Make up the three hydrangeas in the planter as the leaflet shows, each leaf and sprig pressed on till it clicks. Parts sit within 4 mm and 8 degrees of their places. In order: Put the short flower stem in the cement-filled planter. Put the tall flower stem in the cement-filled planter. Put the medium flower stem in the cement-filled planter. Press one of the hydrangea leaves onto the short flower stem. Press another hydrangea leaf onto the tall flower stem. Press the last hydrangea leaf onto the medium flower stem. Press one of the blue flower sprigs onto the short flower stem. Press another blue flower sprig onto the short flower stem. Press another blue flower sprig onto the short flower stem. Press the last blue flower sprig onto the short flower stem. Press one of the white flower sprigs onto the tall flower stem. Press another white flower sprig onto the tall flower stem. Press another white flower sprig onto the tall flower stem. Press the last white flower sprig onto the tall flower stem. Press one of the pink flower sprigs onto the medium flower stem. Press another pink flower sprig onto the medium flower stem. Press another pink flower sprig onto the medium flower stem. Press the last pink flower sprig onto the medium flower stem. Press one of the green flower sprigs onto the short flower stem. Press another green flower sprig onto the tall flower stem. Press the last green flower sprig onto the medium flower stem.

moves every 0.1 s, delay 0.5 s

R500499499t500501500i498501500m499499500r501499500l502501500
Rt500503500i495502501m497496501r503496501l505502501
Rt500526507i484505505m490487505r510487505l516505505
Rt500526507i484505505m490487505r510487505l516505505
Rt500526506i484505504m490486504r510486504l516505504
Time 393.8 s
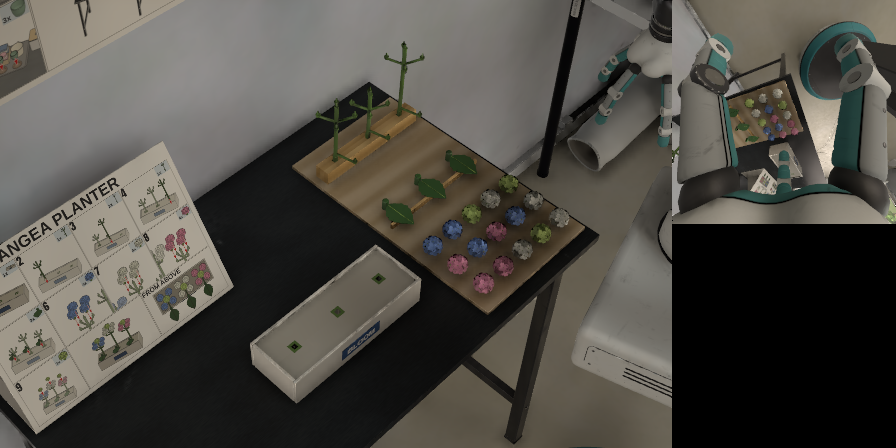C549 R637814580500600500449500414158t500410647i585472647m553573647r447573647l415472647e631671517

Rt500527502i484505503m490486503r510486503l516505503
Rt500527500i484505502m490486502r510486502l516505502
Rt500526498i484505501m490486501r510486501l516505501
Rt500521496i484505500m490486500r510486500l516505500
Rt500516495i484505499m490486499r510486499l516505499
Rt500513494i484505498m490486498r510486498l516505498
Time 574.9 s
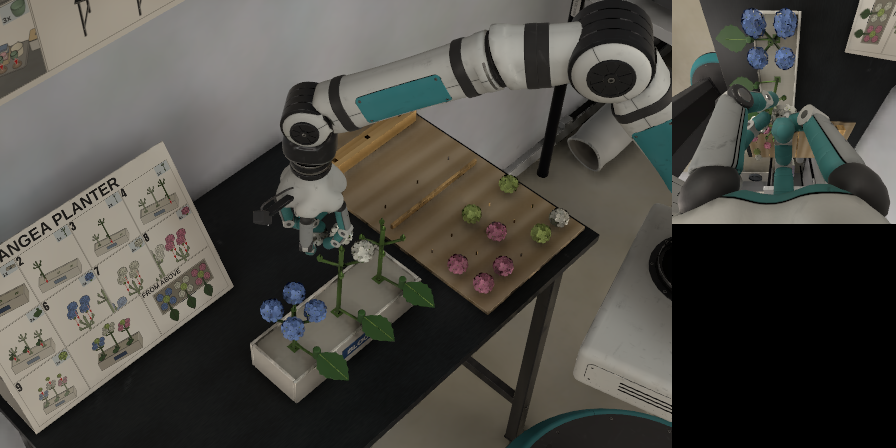C549 R497820514500600499517501599034t500476647i489505625m516523647r512482599l476491647e590718500

R502514500
R501509500
R501503501
hold
hold
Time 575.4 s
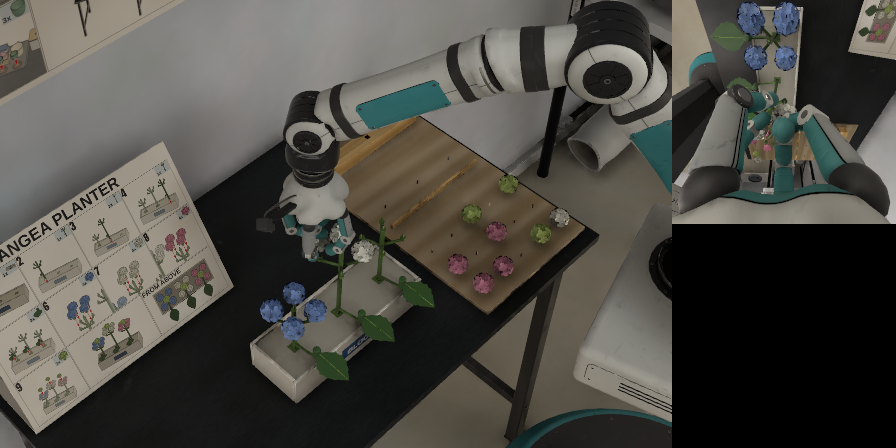C549 R497827515500600500517500599034t500476647i489505625m516523647r512482599l476491647e588719500

R502499500
hold
R499501500
R496502501
R496502501
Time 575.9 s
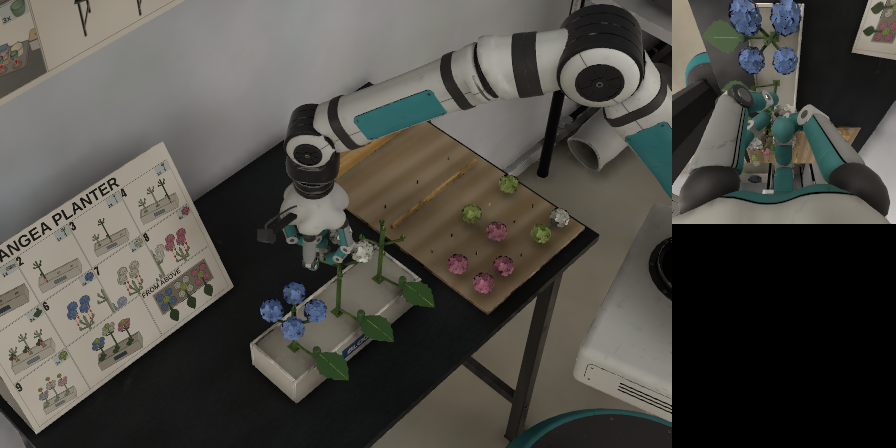C549 R497830515500600500517500599034t500476647i489505625m516523647r512482599l476491647e587720500

R497502501
R498503501
R500504500
R502507500
R502509500m500497499
R502509500m500495499
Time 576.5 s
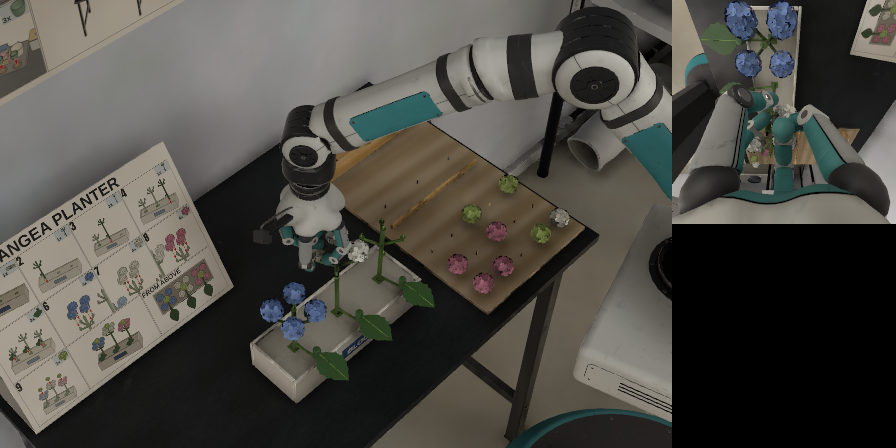C549 R496831515500600500517500599034t500476647i489505625m516523647r512482599l476491647e585721500

Rm500495500
R503505501m501496500
R503502501m500496500
R503499501i500500501m497496499
R503497500
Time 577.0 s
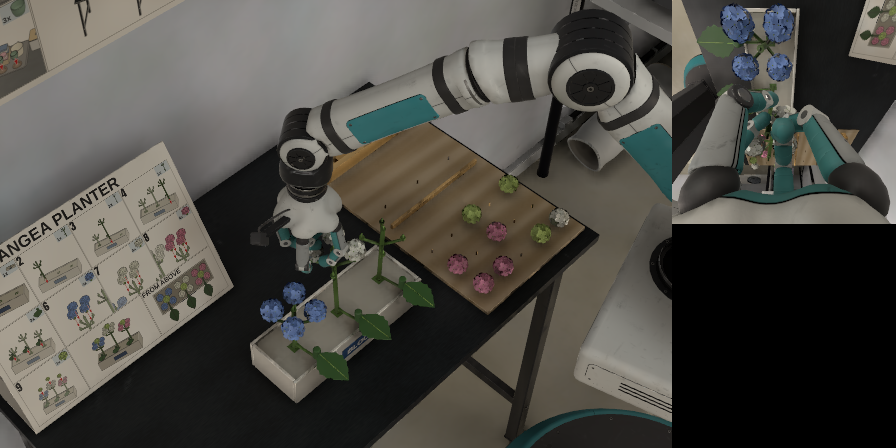C549 R495832515500600500517500599034t500476647i488505622m517523647r512482598l476492646e584722500

hold
R502498500
hold
hold
hold
hold
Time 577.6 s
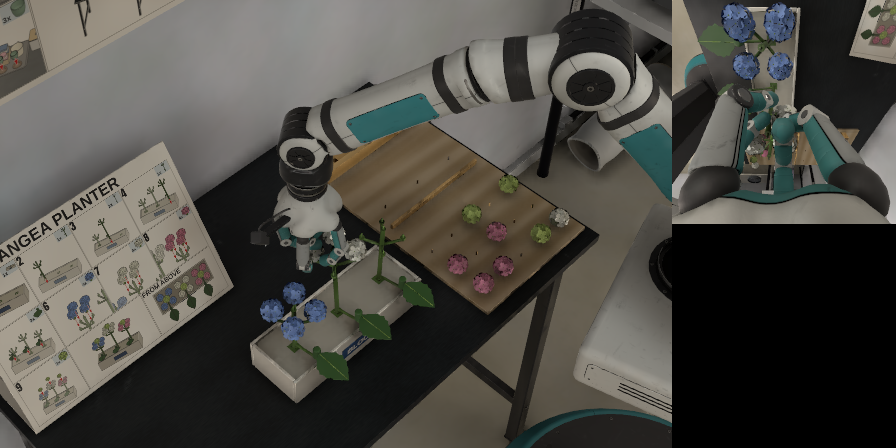C549 R495832515500600500517500599034t500476647i489505624m518521648r512482598l476492646e584722500

hold
R502498501
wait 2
R501499501
hold
Rm500499500l497499500
Rm501500500
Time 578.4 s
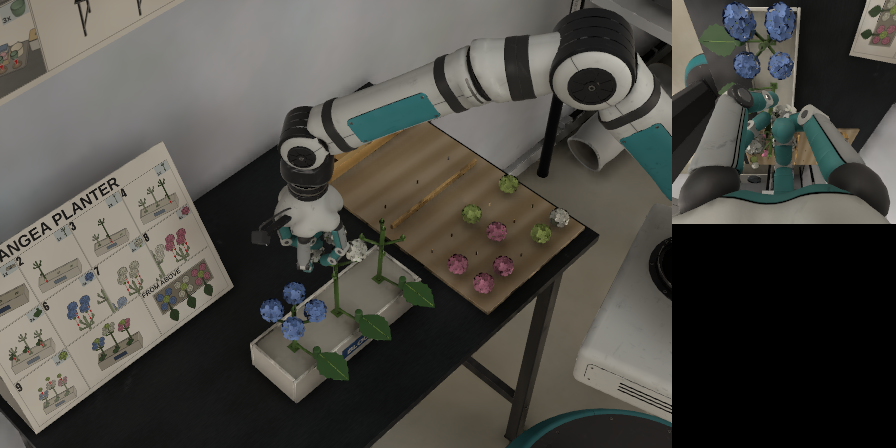C549 R495832515500600500517500599034t500476647i489505624m518521648r512482598l476492647e585722500

Rm499500500
Rl497499500
Rm499500500
Rl499500500
hold
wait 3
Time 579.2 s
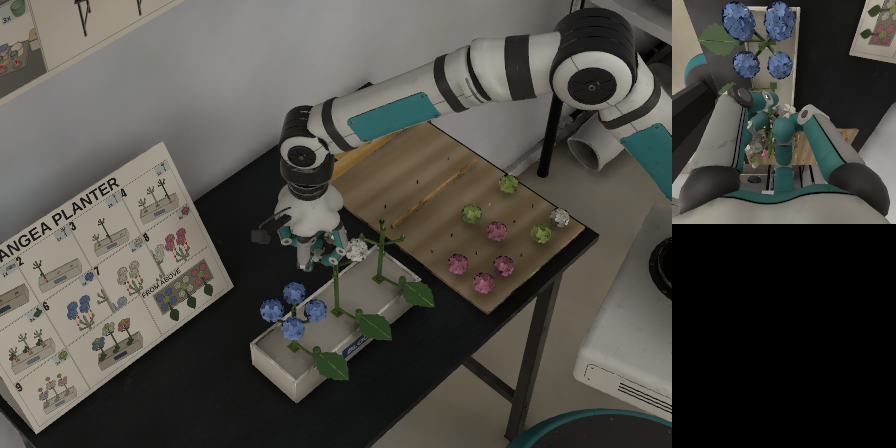C549 R495832515500600500517500599034t500476647i489505624m518522648r512482598l473490647e585722501

R502488500
R503476501
R509467506m500501500
R517469512m501502500l499500500
R527483520m501503500
R536500525500499500500m501503500
R540512529
R541516529500499500500m500502499
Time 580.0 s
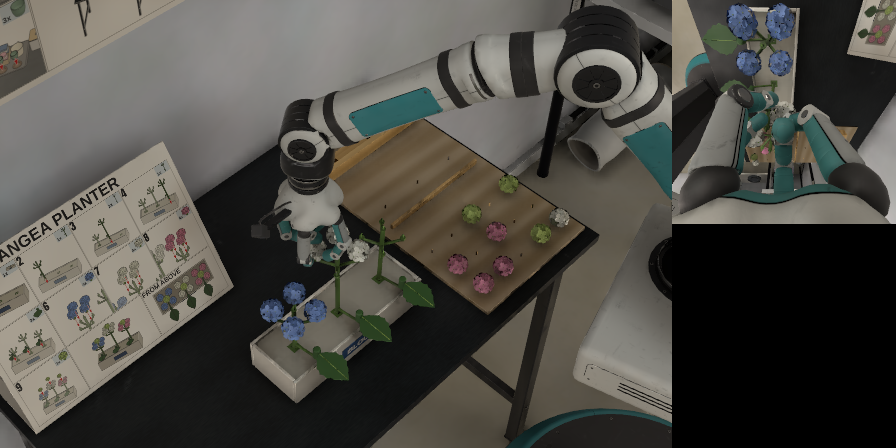C549 R495827515500600500517500599034t500476647i489505625m518521648r512482598l472490647e587720500

R542518529500499500500
R542518529500499500500
R542518530500499500500m499500499
R541518530500499499500
R541518529500499499500
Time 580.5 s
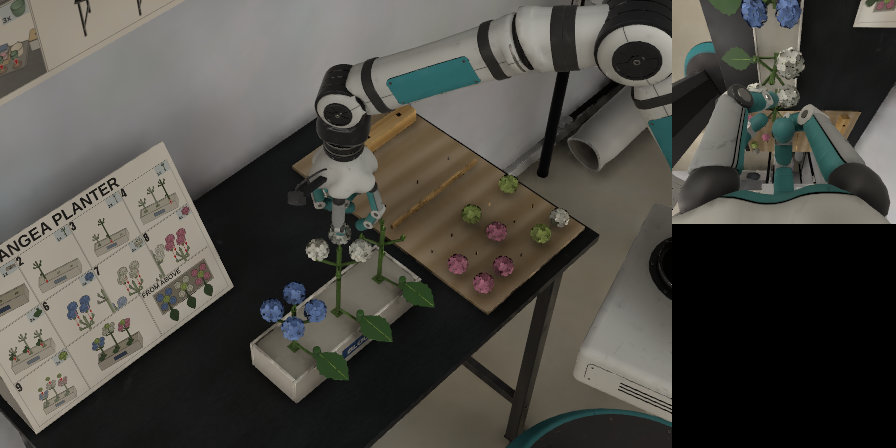C549 R510822526500600500516500599036t500476647i489505625m519524648r512482598l471490647e599713502

R542519529501499500500
R542518529501499500500
R542517529
R542518528500498500500
R543518526
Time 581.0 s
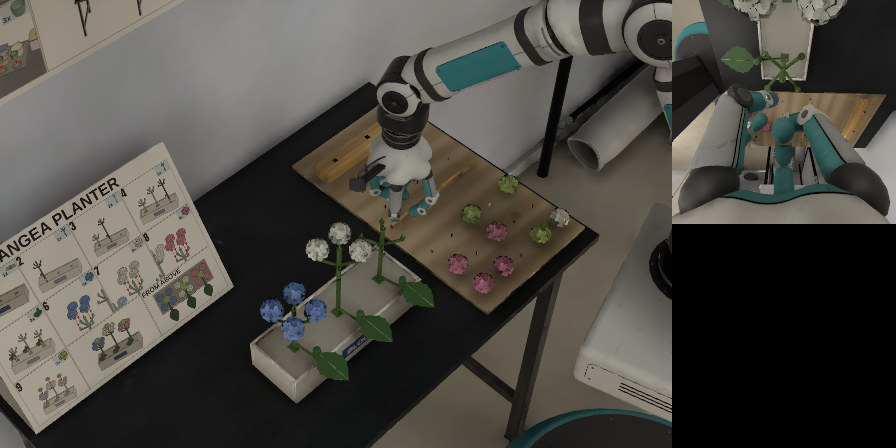C549 R534833543500600499514501599035t500476647i489505625m518525647r512482598l471490647e609709507

R545518524
R547517521501499499500
R548517518
R548516516501499500500
R549516514
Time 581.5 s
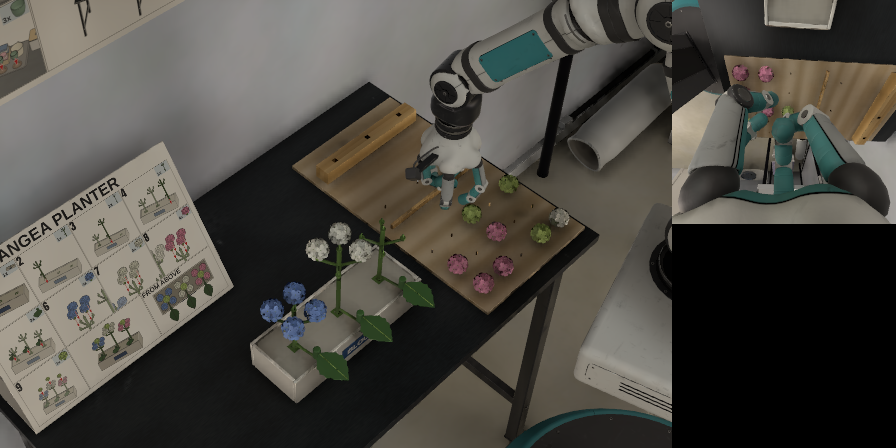C549 R554842556499600499512501599035t500476647i489505625m518525647r512482598l471490647e613709512

R550516512500499499500
R550517510500498499500
R548518510
R539522508
R528526506
